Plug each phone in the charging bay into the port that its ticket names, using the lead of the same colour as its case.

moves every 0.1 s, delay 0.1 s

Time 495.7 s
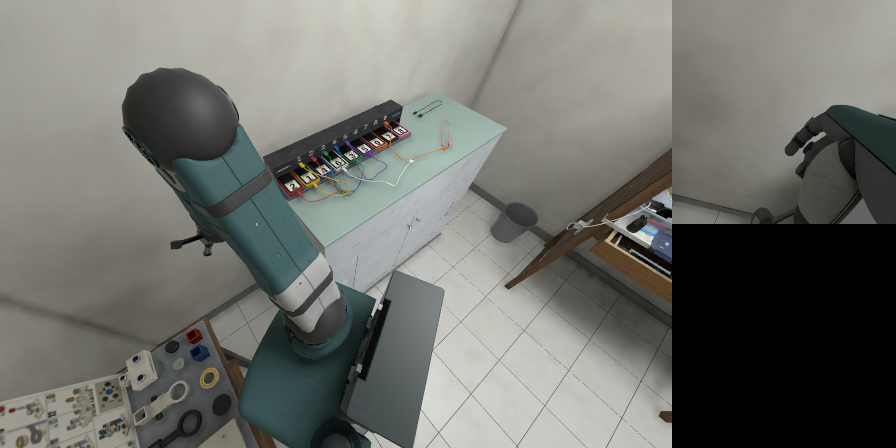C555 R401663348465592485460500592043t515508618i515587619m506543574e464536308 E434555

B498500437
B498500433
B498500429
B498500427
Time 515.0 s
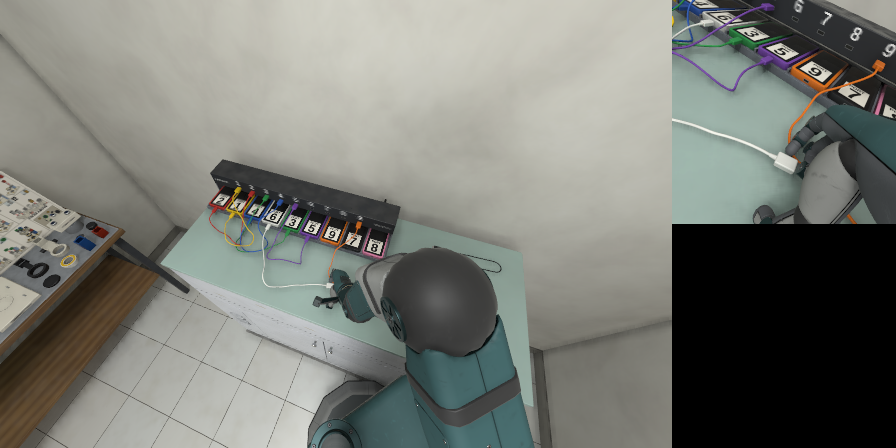C555 R495692321462592496513509599038t515511617i516585618m507543574e523558270 E560555

R496510488501499501500t501515496i501482497m500500497
R495510489501499501500t501514496i501483496m500500497
R496510490501499502500t501507498i501492498m500500497
R497509492501500501500t500504498i500495498m500500497
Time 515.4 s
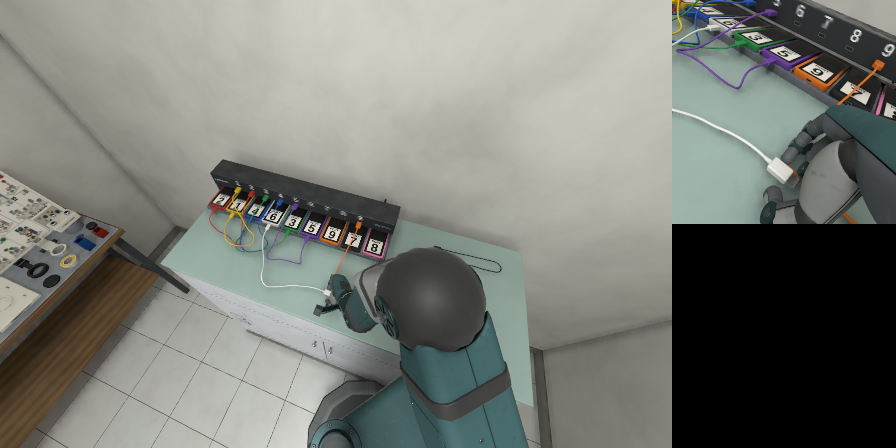C555 R494694318460592500511505599013t516529613i517569613m507544569e522560271 E560555

R497508495t501504496i501493496
R497507497499500500500t499500497i500495497m499500500
R498506497t500495497i500499497m500500504
R498506498500499500500t500491499i499504498m500500506
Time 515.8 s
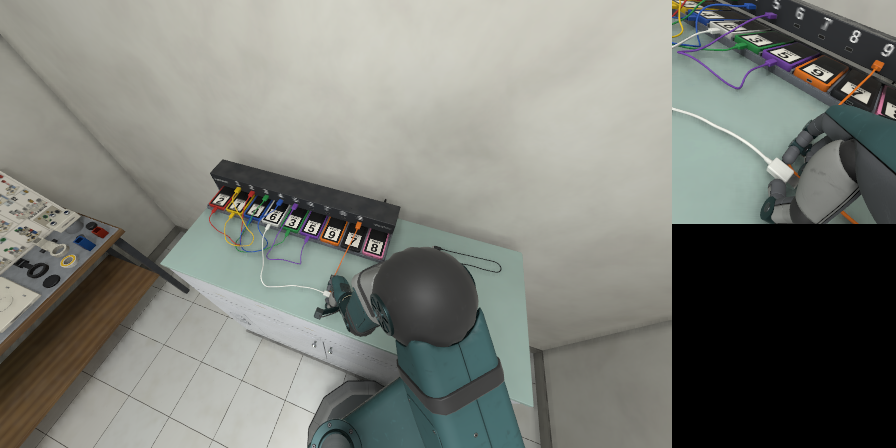C555 R493695318460591502511503599011t516530609i517568609m506543569e521561272 E560555

R499505499t501495497i500501498m500500505
R499504500501500500500
R499504501t500501499
R499503501501500500500t500505498i500498500m500500499
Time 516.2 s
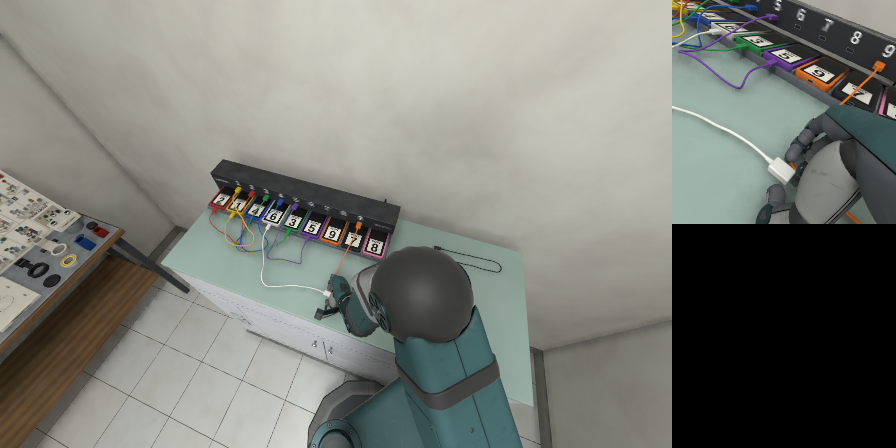C555 R493696319459591503511501599016t517525606i518568606m506543574e521562273 E560555

R499503501501500500500t501510497i501494499m500500497
R499503502t501513495i501490497m500500497
R499502502t501511496i501491497m500500497
R499502500t501508498i502491498m500500497
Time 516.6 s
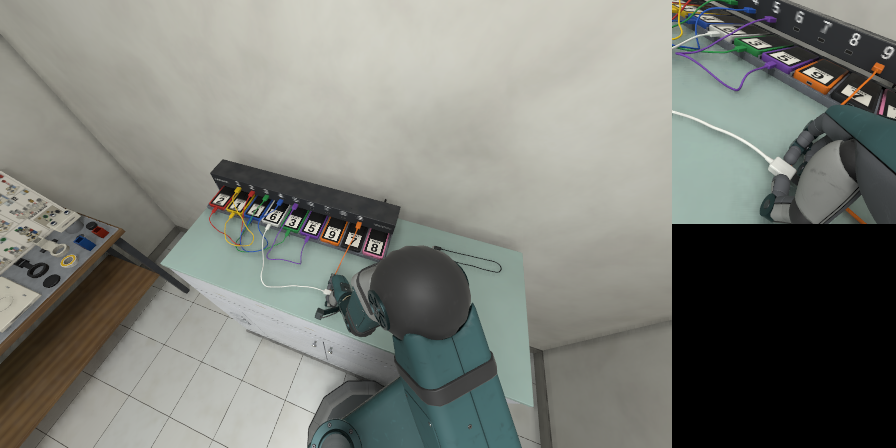C555 R493696320459591504511500599004t518535604i518564605m506543571e521563274 E560555

R499502499500498498500t501509497i502490497m500500497
R499501500500492492500t501510495i502489496m500500497
R498502500499484485500t501511495i501488496m500500497
R498502500500478481500m500500497
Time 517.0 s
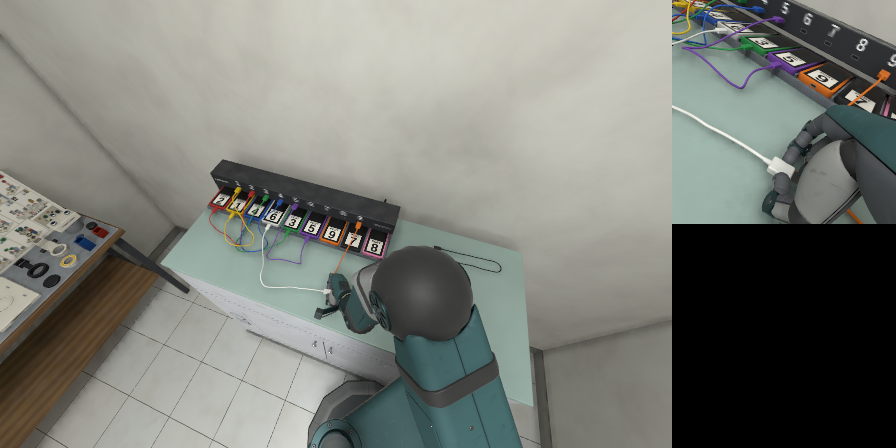C555 R494696321469595501499499600003t518536605i518563606m506543567e521562273 E560555

R498502499502476480500t501509496i502489497m500500497
R497502498503474481500t501508496i502491497m500501498
R497502498505473481500t500507497i501492498m500501498
R498502498507473481500t500505498i501493498
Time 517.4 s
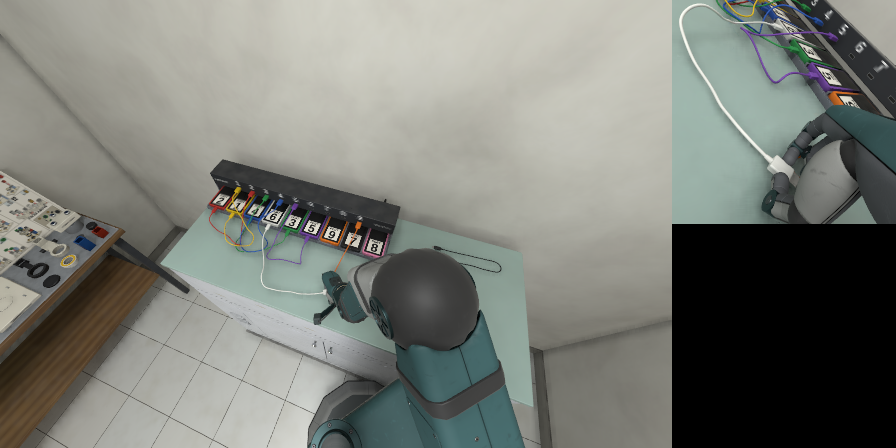C555 R494696321497600500463499593003t519536605i518563606m506544564e521560271 E560555

R498502497508473482500t500504498i501495498m500501499
R498502497510473483500t500503499i501495499
R498502498512474484500t499502499i500496499
R499501498514476486500i500497500
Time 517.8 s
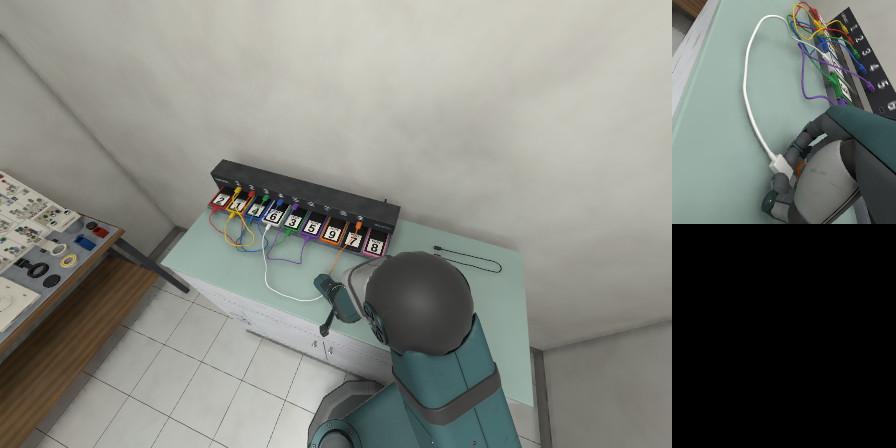C555 R495696321518597518431499572004t519535605i518562607m506545563e519560270 E560555

R500502498515478487500t499501500i500498500m500500501
R500502498515480488500m500499502
R500502498516481489500i500499500m500499503
R500502498517483490500t501500500m500499503
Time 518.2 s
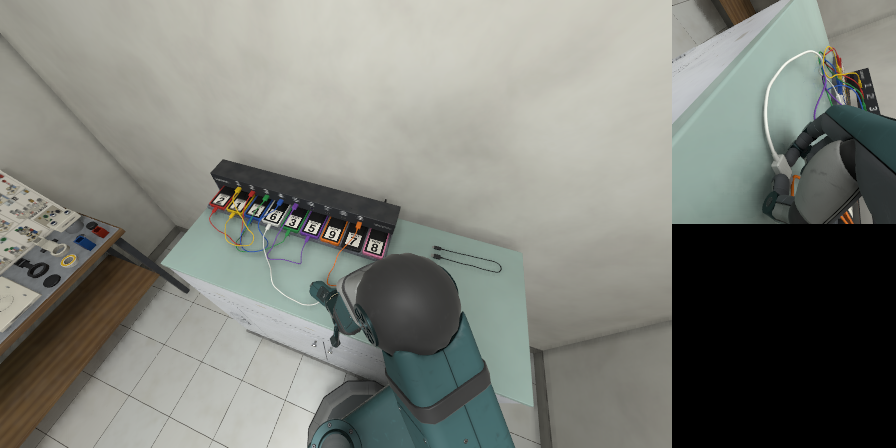C555 R494695322524586545413499549004t517535605i518563607m506544564e517562271 E560555

R501502499517485491500m500500503
R501502499518487492500
R501502499517489493500m500500502
R501502499511494496500
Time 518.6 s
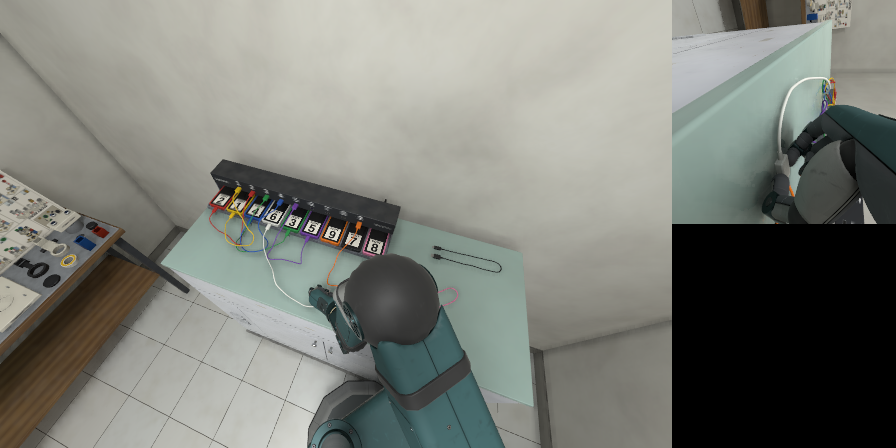C555 R494695322523569569405500531004t518535605i518563607m506544568e514568274 E560555

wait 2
Rm500500499
R500500500
hold
Ri500498499m500500499
hold
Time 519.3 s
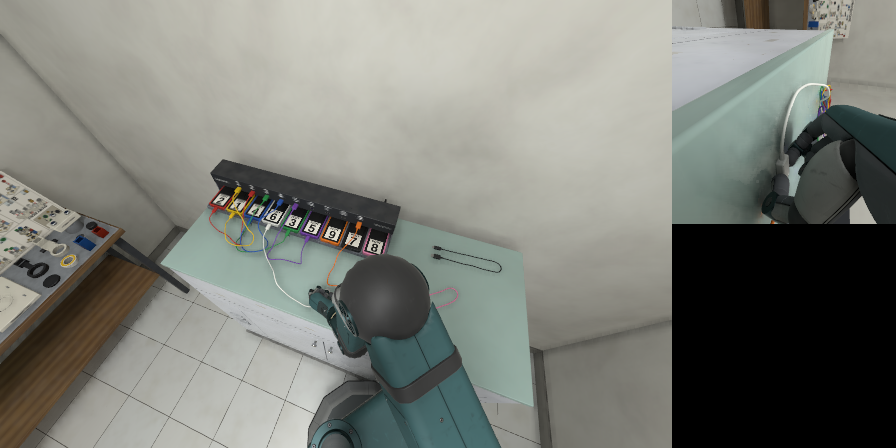C555 R494695322522566572404500529004t518534605i518563607m506544567e513569274 E560555

R500500500500500500500
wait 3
Rt500501500
Ri500499500
Rt500499500i500501500
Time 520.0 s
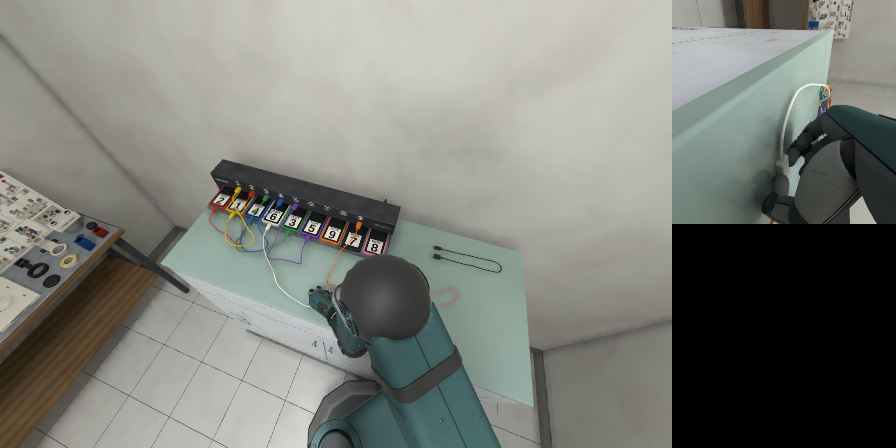C555 R494695322522566572404500529004t518534605i518563607m506544567e513569274 E560555

R499501497
R499502495501499500500i500501500
R499502495
Rt501499500
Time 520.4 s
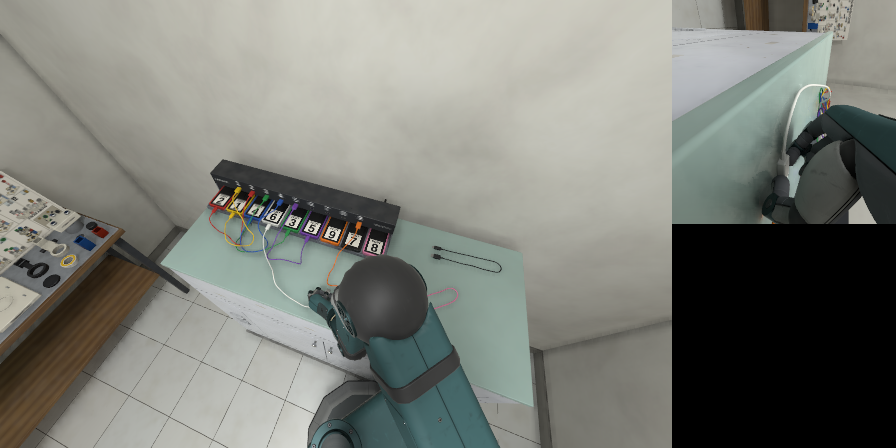C555 R494695321521565573404499528006t517533605i518564607m506544567e513569274 E560555

hold
hold
hold
R501502499501500501500
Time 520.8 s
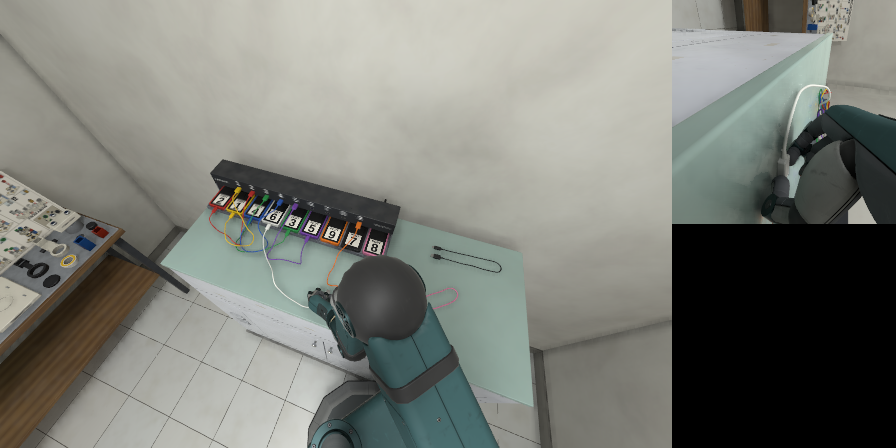C555 R494695321521566573404499528006t517533605i518564607m506544567e513569274 E560555

R502502499502501502500t500503502i500496501m500500508
R502502499502501502500
R501502500t501499501i500501500
Rt502505497i501494496m500500499
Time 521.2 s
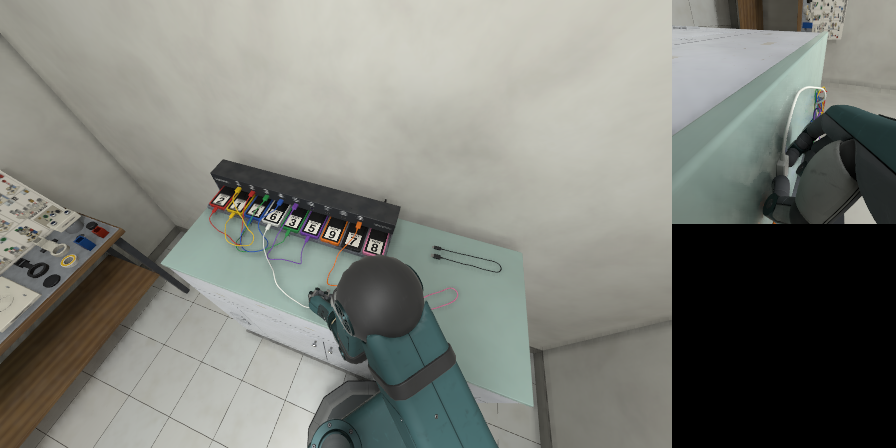C555 R494695321520564574404496529004t516534606i518563608m506544574e512571275 E560555

Rt503513493i503487492m500500497
Rt504519490i504482490m500500497
R500501500m500500497
R500497500498500498500t504519489m500500497
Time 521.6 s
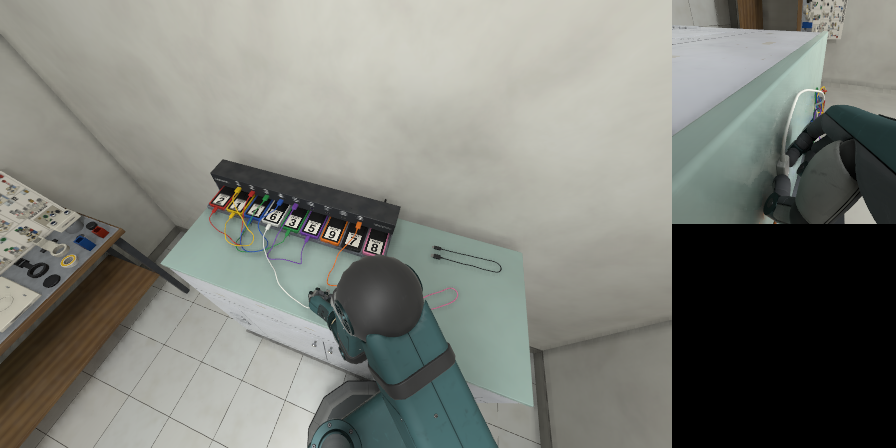C555 R494695321520564574404496529003t516535605i518562607m506544570e512571275 E560555

R500491501497499497500i504482490m500500497
R500484500t503518489i503484491m500500497
R500480499t502514492i503488494m500500497
R500479500t501510494i500491496m500500497
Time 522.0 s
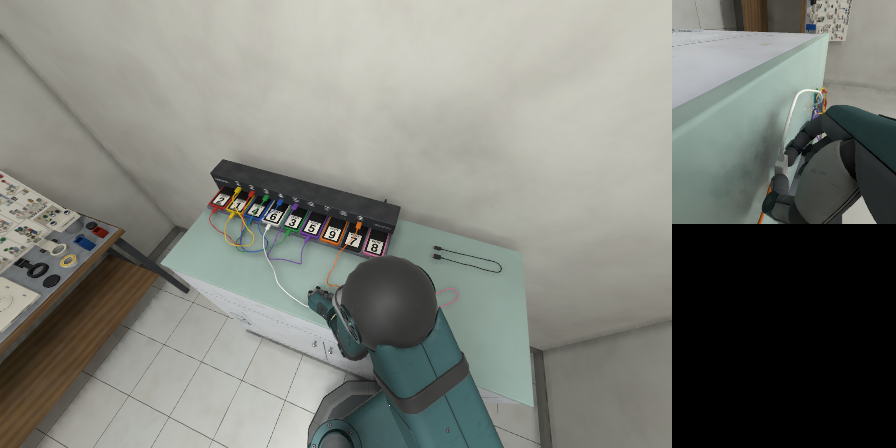C555 R494689321521566572404499528002t518535606i522561607m506544566e514564271 E560555

R500481501500500499500t501508495i498493496m500500497
R501488500i499493496m500500497
R501496500500500500500m500501498
R500500500
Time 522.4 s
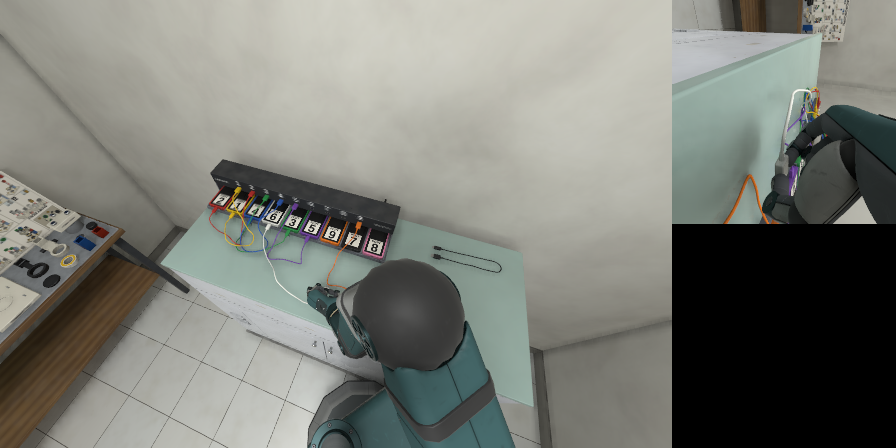C555 R494684321521566572404500528003t518535606i518562607m506544563e516559268 E560555

hold
hold
R496502506
R491505513
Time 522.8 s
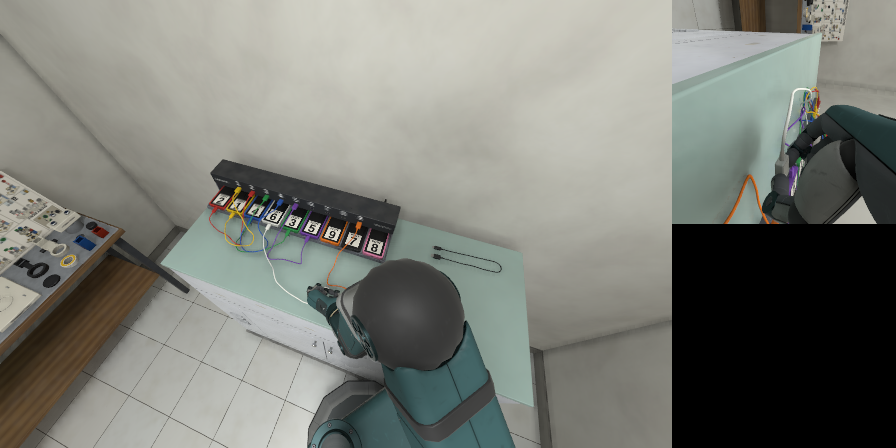C555 R493684322521566572404500528004t518535606i518562607m506545563e516559268 E560555

R486509519500499500500
R483510522
R484511520500499500500t501510495i501492497
R488512515t501512493i502490495
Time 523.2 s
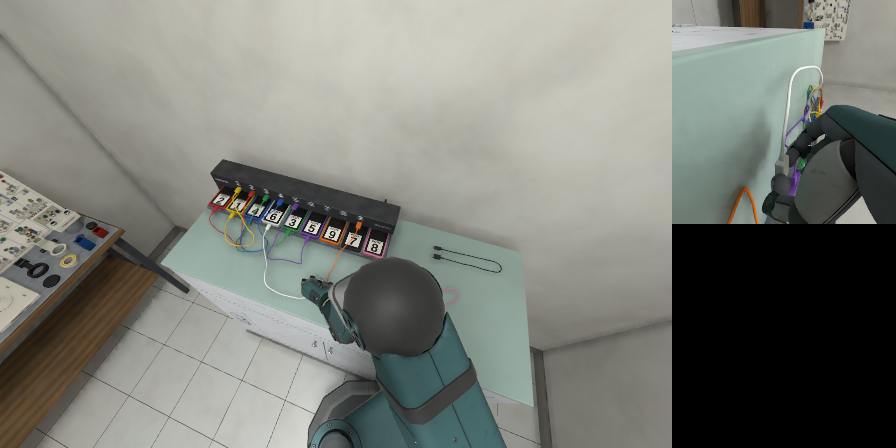C555 R487688330521566573404500527004t518535606i518562607m506545563e514564271 E560555

R493513507t501514492i502488494
R497513502t501510494i501491496
R499510499t501509495i501493497
R500507499t501507497i501494498
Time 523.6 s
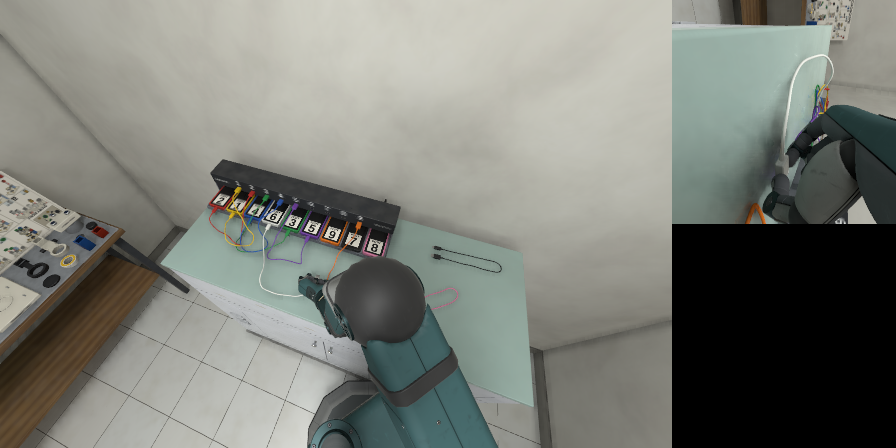C555 R485694333520566573404500527004t518535606i518562607m506545563e512570274 E560555

R500504499t500502499i500498499
R500503499t500499500i500501500
R499502497t500497500i499502500
R498502494500499500500t501498501i500502500
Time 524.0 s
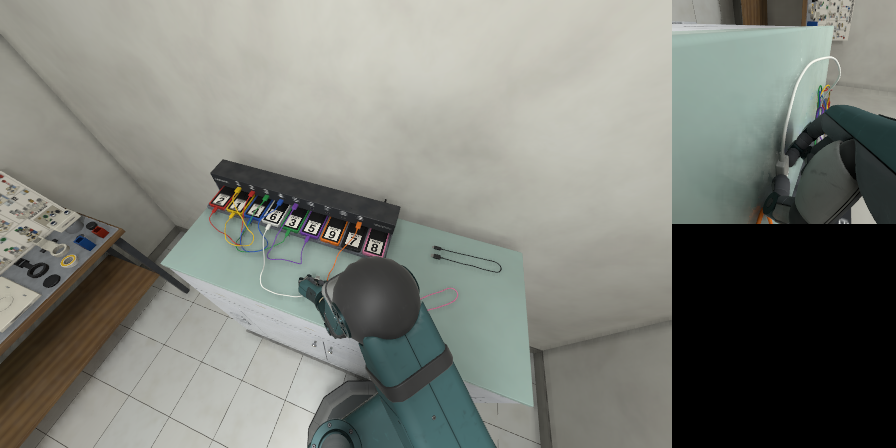C555 R485695332520566573404500527005t517533605i518563607m506545563e511571274 E560555

Rt501499500
hold
hold
Rt501499500
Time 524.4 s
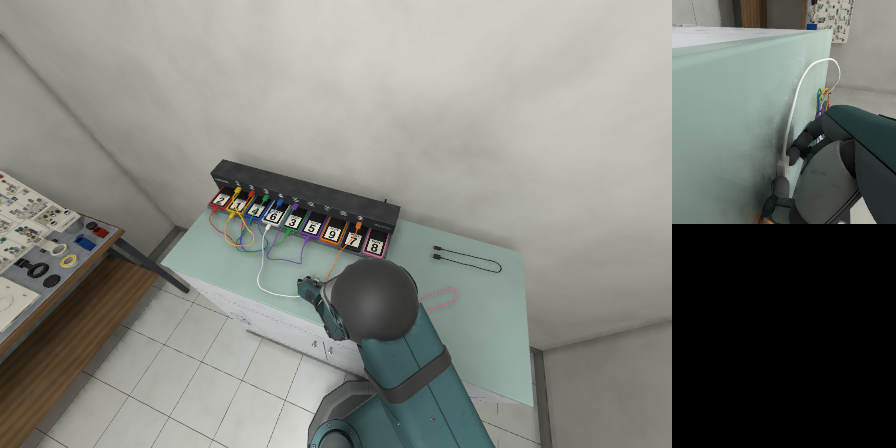C555 R485695331519565573403499526007t517533605i518564607m506545563e511571274 E560555

hold
Ri500501501
hold
R500502496t502500501
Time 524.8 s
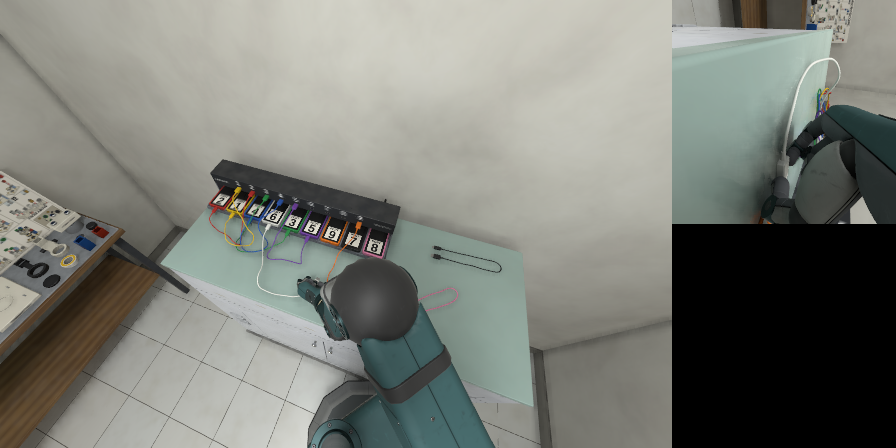C555 R485695331519565573403499526007t517532605i518564607m506545563e511571274 E560555

R499502494
R499502495499499499500
hold
hold
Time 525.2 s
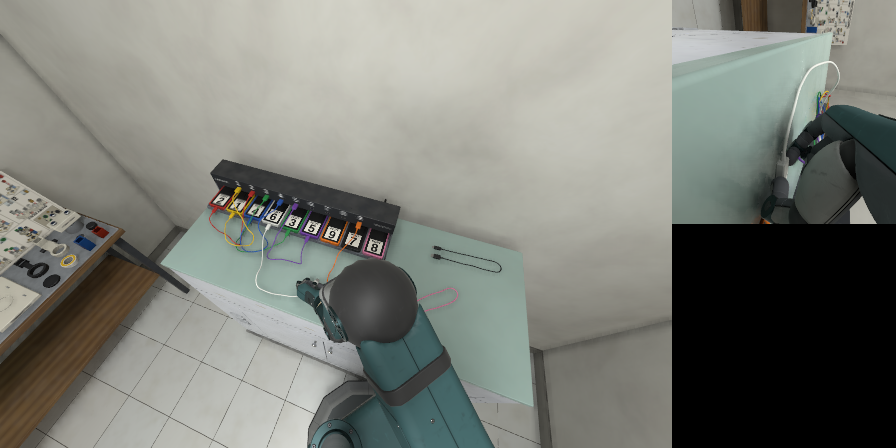C555 R484695330519566573403500525008t517532606i518565607m506545563e510570274 E560555

R501502499500500500500
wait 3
R501502499500500500500
R501502497501500502500
R501503495502501503500
hold
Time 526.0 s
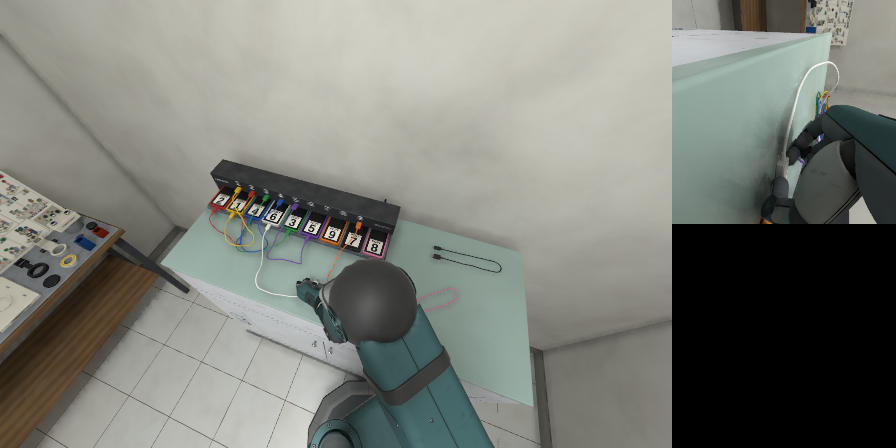C555 R484695329518565574403498526008t517532606i518565608m506545563e510571274 E560555

Rt502504501i500495500m500499512
R501502498500500500500t501504501
Rt501503501
Rt502502498i501497498m500500502
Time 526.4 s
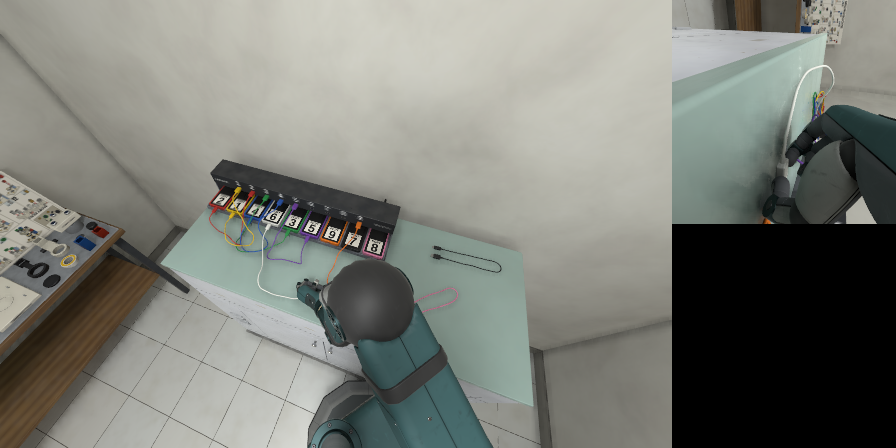C555 R484695329517565574403496526004t516534607i518563608m506543573e510571274 E560555

Rt503510494i502490494m500500498
Rt504517490i504483490m500500497
R501501500t504518489i504483490m500500497
R500497500499499498500t504519489i504482490m500500497
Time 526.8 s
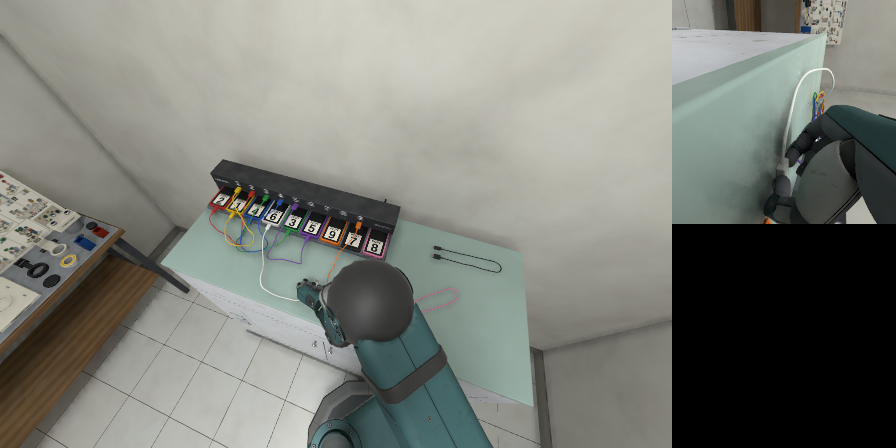C555 R484695328517565574403496526003t516534606i518562607m506543572e510571274 E560555

R500491501498499497500m500500497
R500484501498499498500t503518489i504483490m500500497
R501480500t502514491i503487493m500500497
R501479499t501510494i502491496m500500497
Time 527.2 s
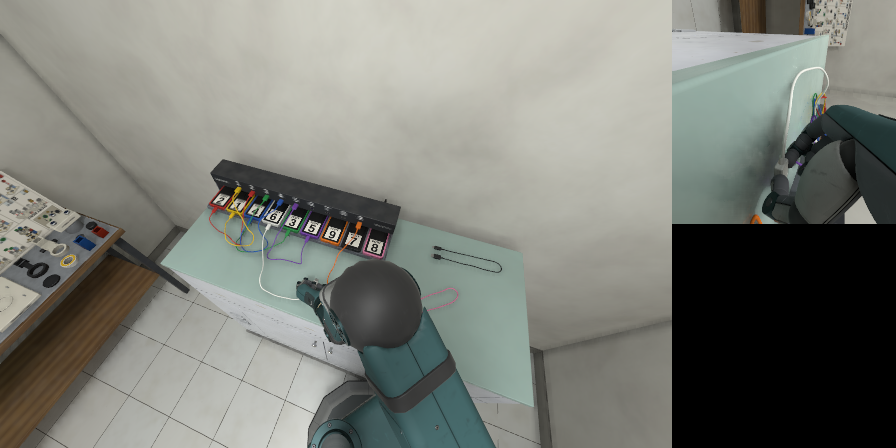C555 R484690329519566573403500525003t518534606i518561607m506544568e512565270 E560555

R500481500500500500500t501509495i501492497m500500497
R500489500m500500497
Ri501492496m500501498
hold
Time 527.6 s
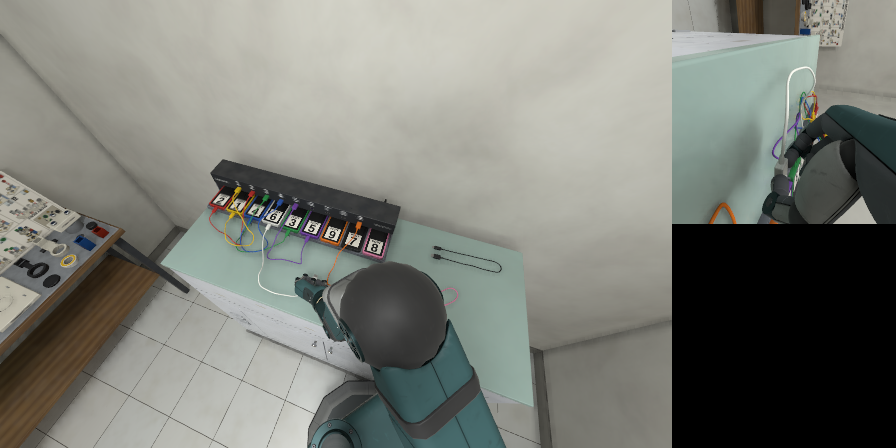C555 R484684328519566573403500525003t518534606i518561608m507544564e513561268 E560555

hold
hold
R498496511
R495493524500501499500
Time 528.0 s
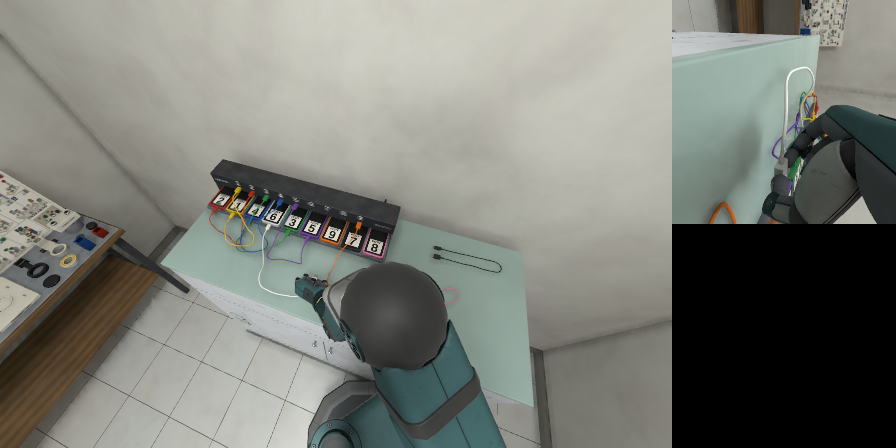C555 R484684329519566573403500525004t518534606i518561607m506544563e514561268 E560555

R492490537500502499500
R490488544500502499500
R489487546500502500500t501510494i501491496m500501499
R489487546500502500500t501512493i501489495
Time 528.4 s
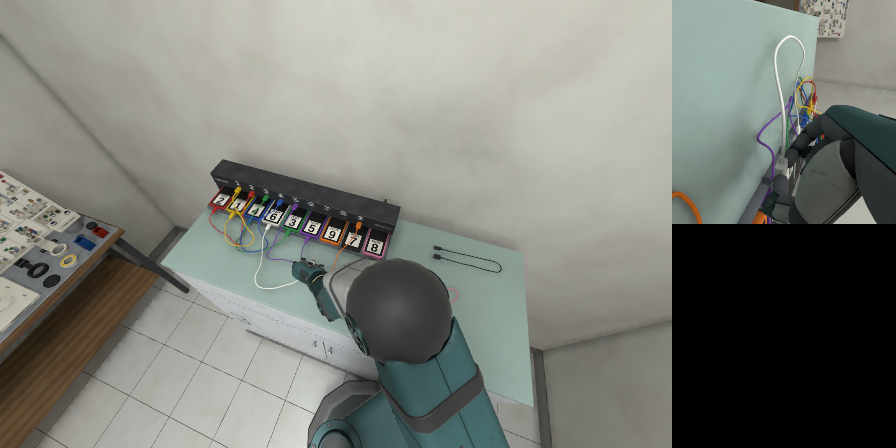C555 R480680345522565573404501527004t518534606i518561607m506545563e515562270 E560555

R489486546500502499500t501514492i502487494
R489486546t502516490i503486492
R489487545501501500500t502518489i503484491
R490488544501502500500t503520487i504482489
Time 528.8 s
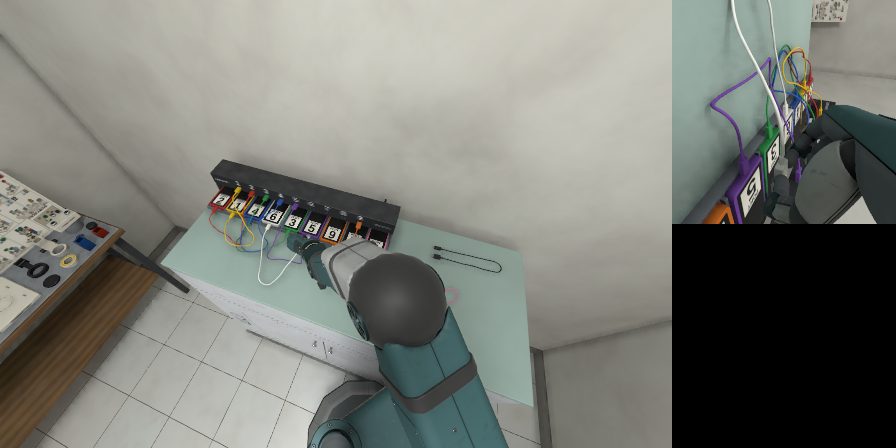C555 R476674365524565572405502530004t517535606i519561608m506545562e516567274 E560555

R495495537
R499502529500502500500t503520487i501481489
R502507522
R504509517501502500500
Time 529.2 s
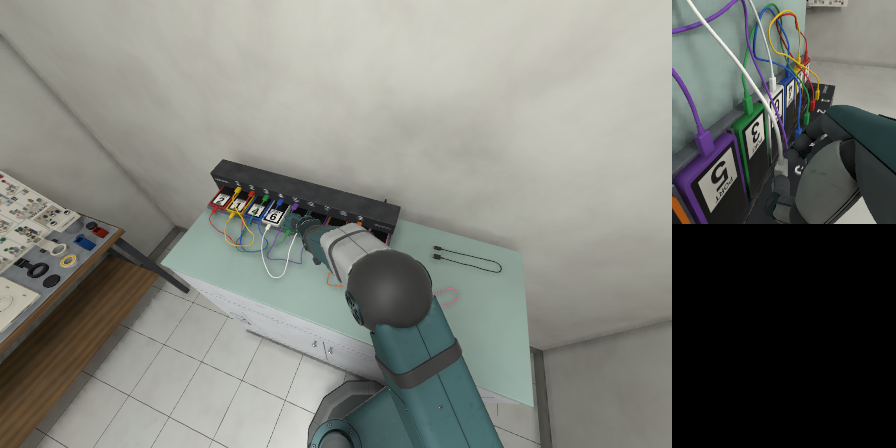C555 R475673380526565571406503533003t517535606i519561608m506545562e516574279 E560555

R505508513
R503506509t503517489i501484490
R501503504t503513492i501488493m500500499
R501501500500500500500t502510494i498491495
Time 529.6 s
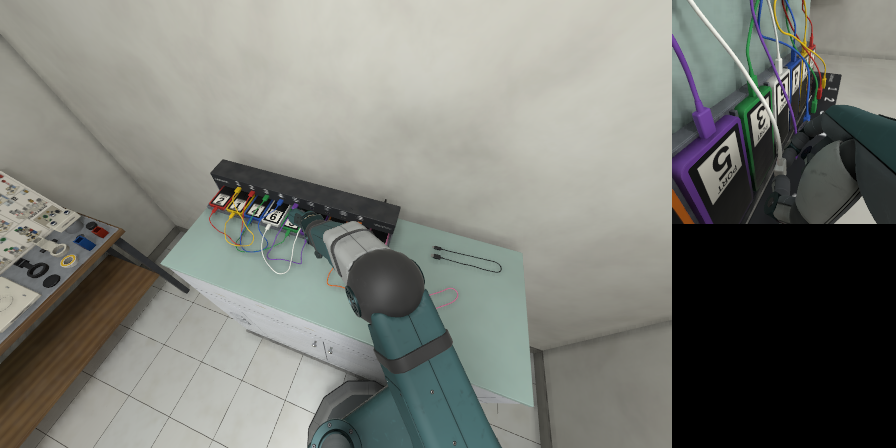C555 R476676385528565571406503534003t517535606i522561608m506545562e516579281 E560555

hold
hold
hold
R500499504497502501500
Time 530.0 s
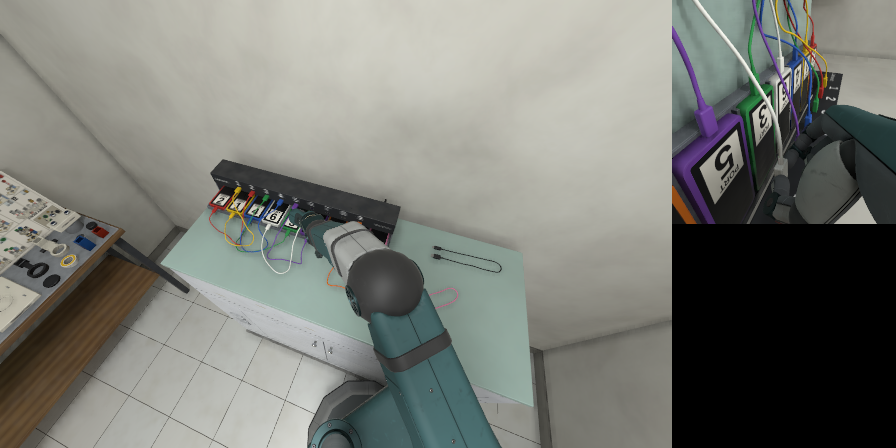C555 R476676385528565571406503534004t517534606i518561608m506545562e516579281 E560555

R501499508494503502500
R502499508495503501500
R502500506
R502500504
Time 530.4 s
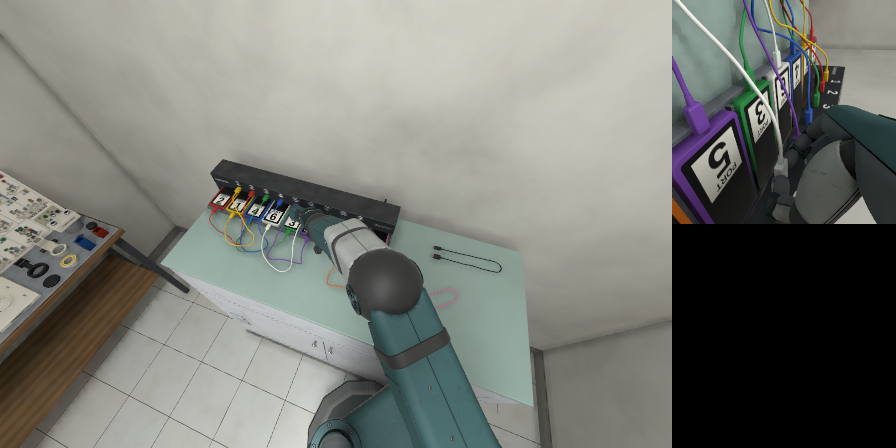C555 R477676388529569566407504537004t517534606i518561608m506545562e516580282 E560555

R501500504500501500500
R501500504
R502500504t502512494i502490495m500500501
Rt501514493i502488494
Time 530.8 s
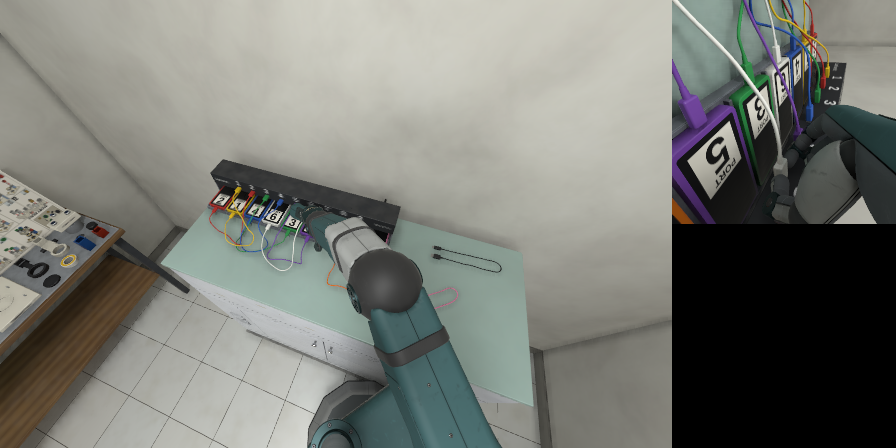C555 R478676390530569566408504538004t518534606i518561608m506545562e517581283 E560555

Rt502516491i503487493
R500500502t502518490i503485492
Rt502519488i503483490
Rt502521487i502481489
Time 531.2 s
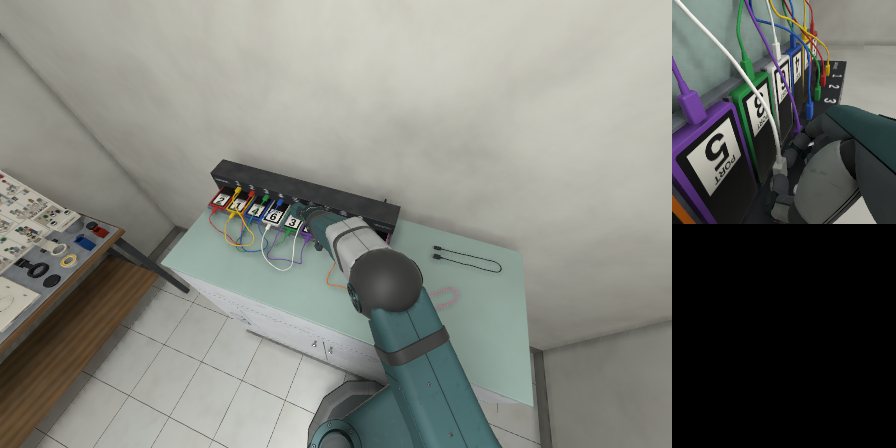C555 R478676390530569566408503538004t519534606i520561608m506545562e517581283 E560555

hold
R501501501i502482489
R503501501
R504501503500501500500
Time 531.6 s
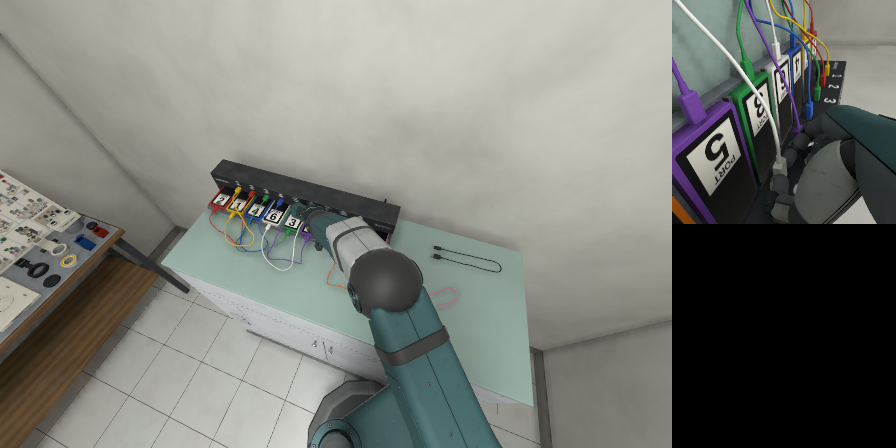C555 R478676390530569566408504538004t518535606i519561608m506545562e517581283 E560555

R504501504
R504501505
R504502507
R504502507500501500500
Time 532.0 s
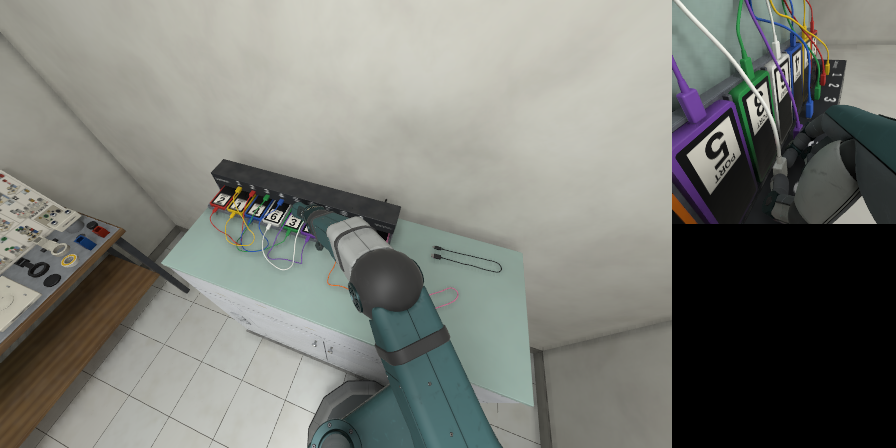C555 R479676391530569566408504539004t518535606i519561608m506545562e518582284 E560555

R505502507
R505502507t502520488
R505502507
R504502506
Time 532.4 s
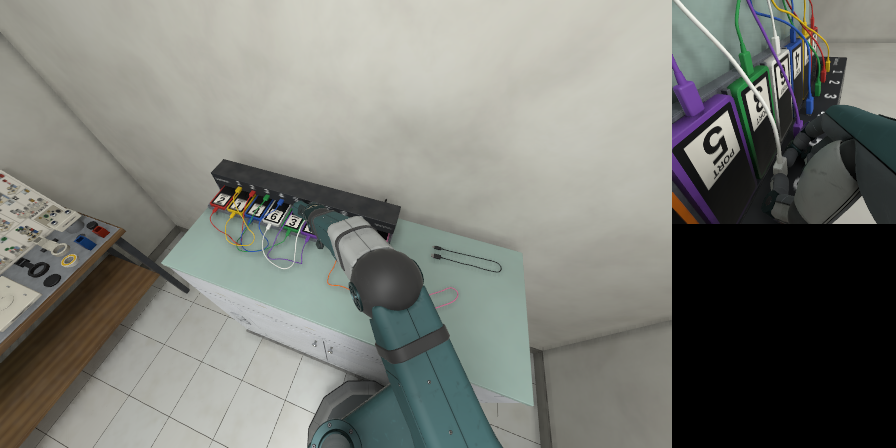C555 R480676392531569565408504539004t519535606i519561608m506545562e518583285 E560555

R503502506
hold
hold
R502502502
R502502500t501515492i502486493
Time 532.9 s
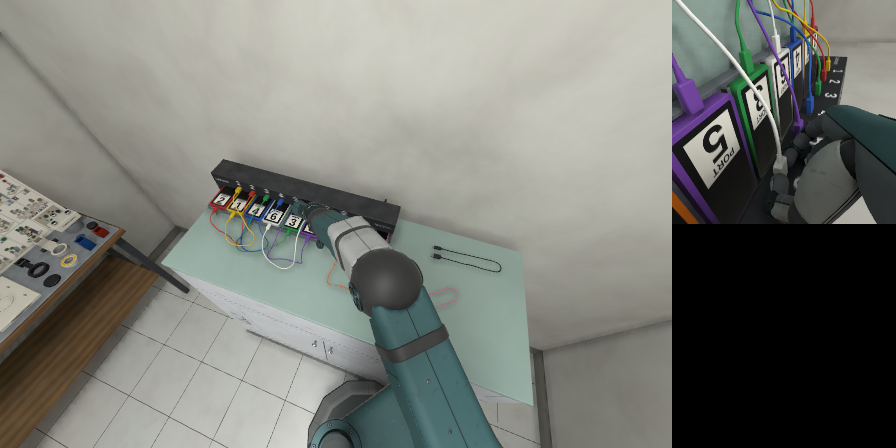C555 R479676392531569566408504539004t519535606i519561608m506545562e518583284 E560555

R502502499t500505498i500495498
Rt500499500i499501500
Rt500496501i499503500
Rt500494501i500504500
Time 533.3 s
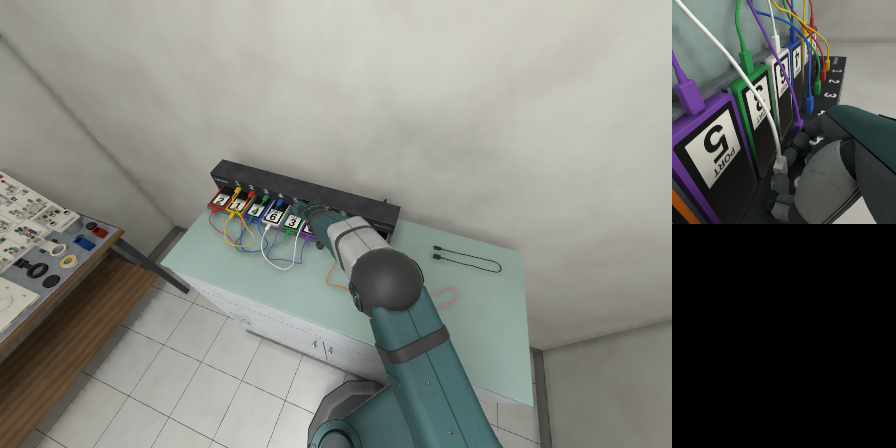C555 R479676391530569566408503539005t518534606i519563608m506545562e518582284 E560555

Rt500496500
R499500499500500500500
Rt500499500i499500500m500499504
R499499499t499494500i499505499m500499506
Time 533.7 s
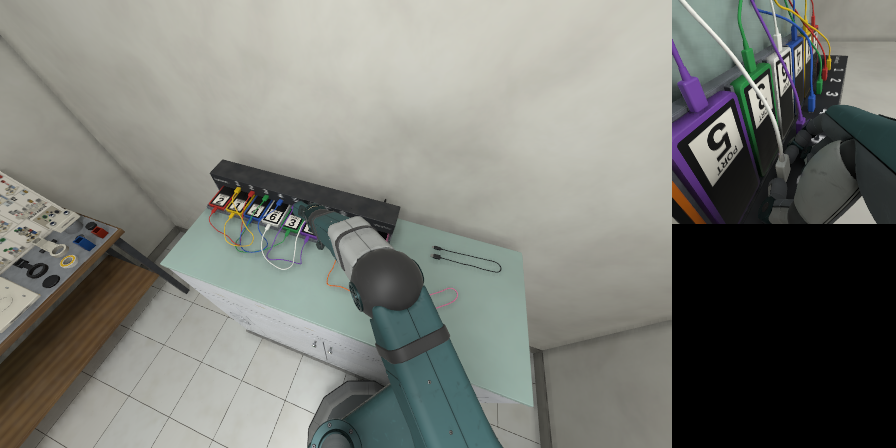C555 R479677391530569565408503539011t518530606i519566608m506545563e517582284 E560555

R499495496t497485505i497516505m500500506
R498490491500499500500t497480513i498517511m500500506
R496484487t497485511i498512509m500499505
R495480484500499500500t497492506i499506505m500499504
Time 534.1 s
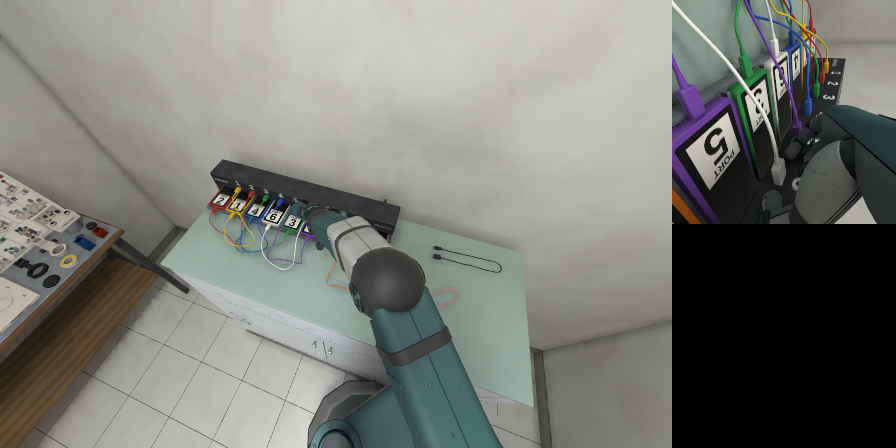C555 R478674388530569566408503538036t516513615i516583617m506544571e517578281 E560555

R498480478499499501500t498497502
R502484470498500502500
R508493459497502504500t502499500m500500501
R514503449495504506500
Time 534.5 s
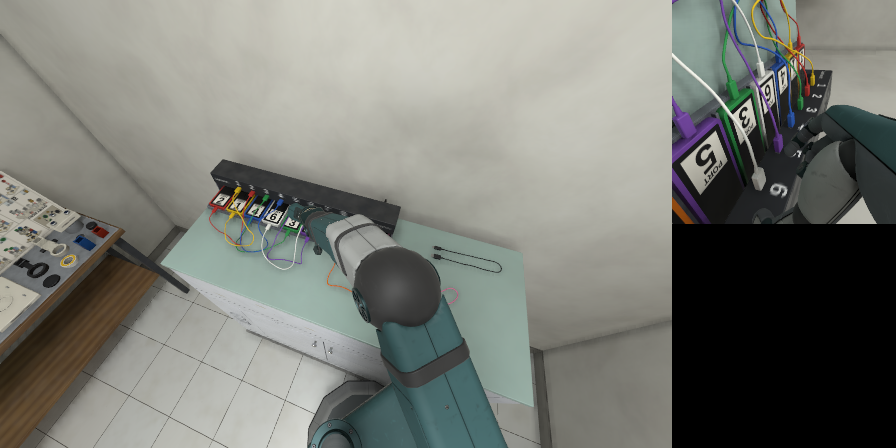C555 R478667378528571565407502538042t513508619i515586619m506544574e519566274 E560555

R517508444494505507500
R518509444494505507500
R519509445494506507500
R519510445494506506500
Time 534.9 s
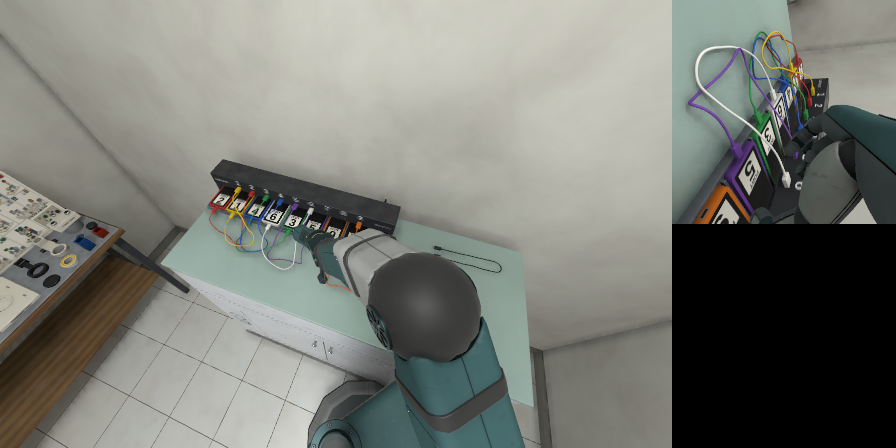C555 R484670354525578558411495544043t516507619i515586619m506543574e521555266 E560555

R519510444494505506500
R518510444494505506500
R518509444494505507500
R518509446494505506500
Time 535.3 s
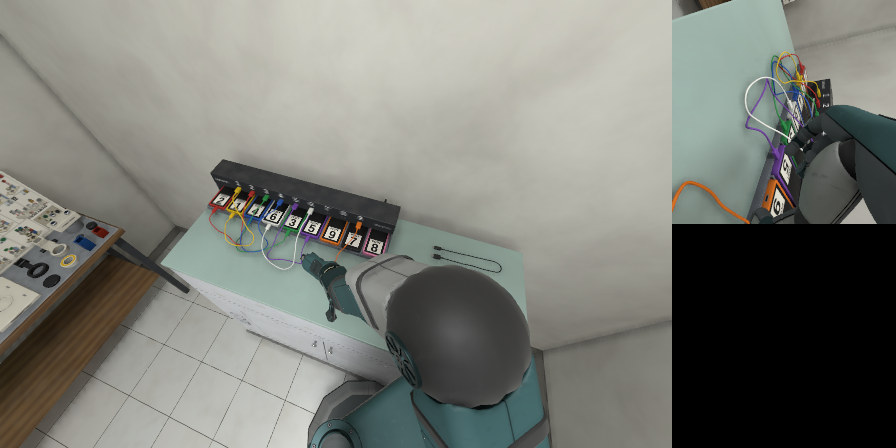C555 R492674330521584549415491552043t516507619i515586619m506543574e523549260 E560555

R515508456495504505500
R510506468496503503500
R505503484498502502500
R502501495
